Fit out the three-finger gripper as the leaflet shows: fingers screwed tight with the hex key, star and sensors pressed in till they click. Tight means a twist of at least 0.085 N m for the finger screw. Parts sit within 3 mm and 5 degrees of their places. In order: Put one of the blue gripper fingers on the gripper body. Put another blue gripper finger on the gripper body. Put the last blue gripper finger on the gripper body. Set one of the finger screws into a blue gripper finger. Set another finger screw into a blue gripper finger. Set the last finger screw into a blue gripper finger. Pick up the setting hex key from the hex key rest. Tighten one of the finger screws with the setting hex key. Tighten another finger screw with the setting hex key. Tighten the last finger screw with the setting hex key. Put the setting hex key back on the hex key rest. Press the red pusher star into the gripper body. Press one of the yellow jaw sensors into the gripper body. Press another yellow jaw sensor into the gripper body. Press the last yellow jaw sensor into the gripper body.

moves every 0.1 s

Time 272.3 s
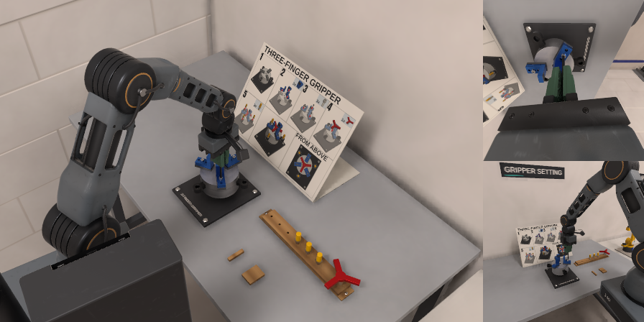C546 R486745489500600499441499419005e446641438

R500499500500441500500
R500500500500441500500
R500500500500441500500
R500500500500441500500
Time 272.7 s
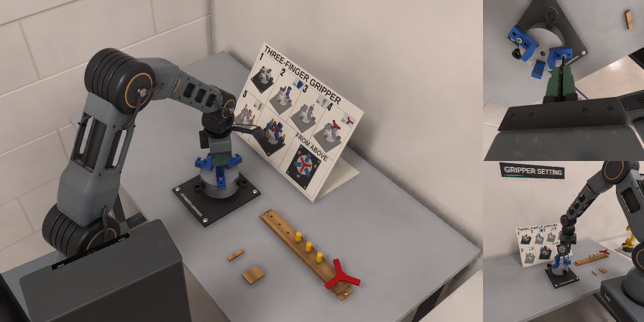C546 R486745489500600499525500403005e446641438

R500500500500441500500
R500500500500442500500
R500500500500442500500
R500500500500441500500
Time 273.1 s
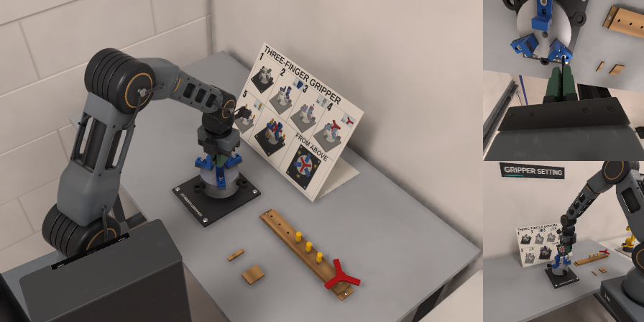C546 R486745489499600500591500458005e446641438

R500500500500441500500
R500500500500441500500
R500499500500441500500
R500499500500441500500
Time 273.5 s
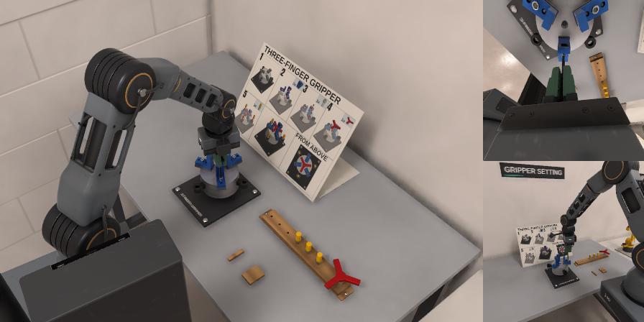C546 R486745489499600499594501534005e446641438

R500500500500442500500
R500500500500441500500
R500500500500441500500
R500500500501441500500
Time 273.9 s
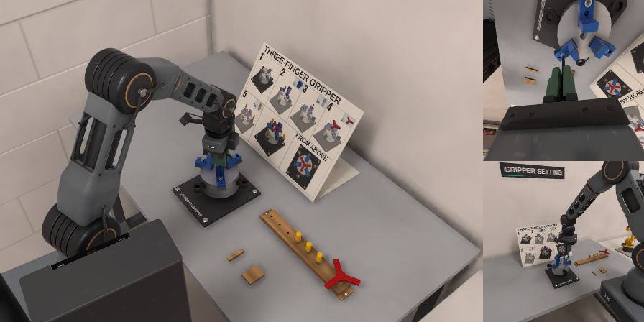C546 R486745489499600499522501597005e446641438

R500500500501445500500
R500502500500466500500
R500505500
R500504500500498500500
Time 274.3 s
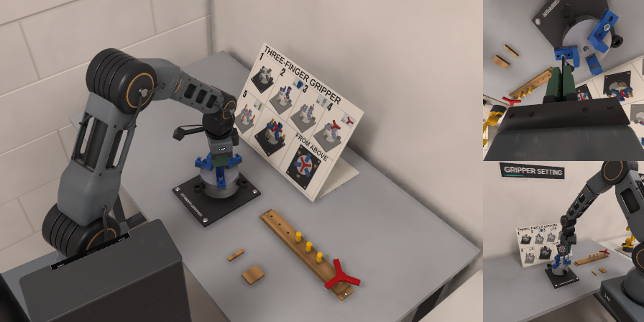C546 R486746489499600499481501598005e447641439

hold
hold
R500501500500525500500
R500501500500550500500
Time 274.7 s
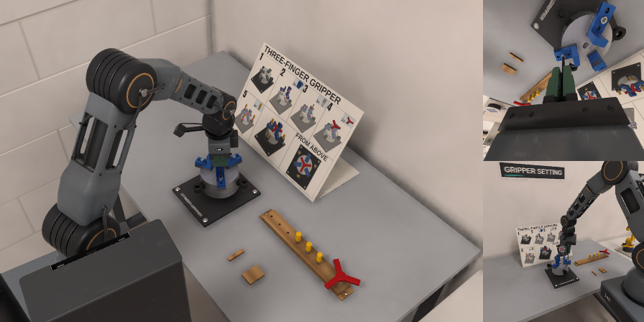C546 R486746489499600500506500600005e447641439

R500501500500558500500
R500501500499559500500
R500501500499559500500
R500501500500559500500
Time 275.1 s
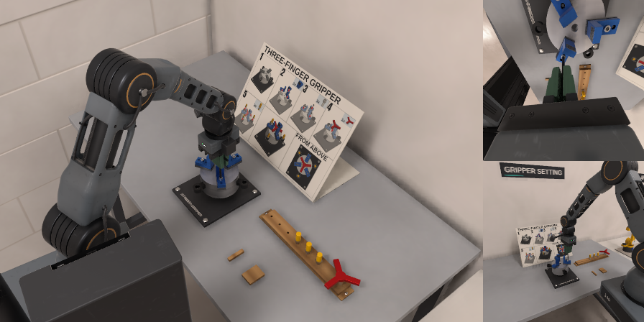C546 R486746489499600499581501559005e447641439

R500501500500559500500
R500501500500559500500
R500501500500559500500
R500501500500559500500
